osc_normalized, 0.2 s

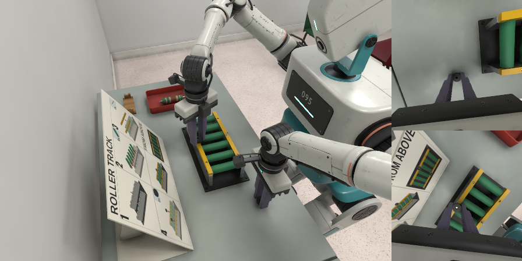R 451 -76 887, 0 0 -100, -89 -46 0, 26. L 319 149 816, -1 0 -100, 4 -100 0, 25. Base. Camera 588 496 1495, -16 -70 -70, -97 25 -3

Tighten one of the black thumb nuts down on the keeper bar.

[-0.001, -0.002, 0.000, 0.003, 0.001, -0.478, 0.37, 0.000, 0.000, 0.000, 0.000, 0.000, 0.000, 1.00, 0.000, 0.000, 0.000]
